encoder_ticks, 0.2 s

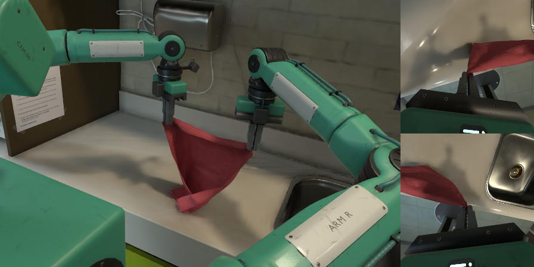R joints 103 32 -83 83 101 -104 30, 645 -170 250, -1 2 -100, 39 -92 -2, 3. L joints 114 21 -100 76 111 -93 24, 661 89 249, 0 -1 -100, -49 -87 0, 4. Torso joints 590. Camera -79 -339 606, 83 36 -42, 43 -90 8
3225,2413,1098,2991,3194,862,2392,3,3340,2289,905,2912,3317,987,2323,4,590

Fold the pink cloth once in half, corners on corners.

3287,2431,1062,3044,3249,865,2204,4,3360,2339,936,2996,3325,957,2172,5,591
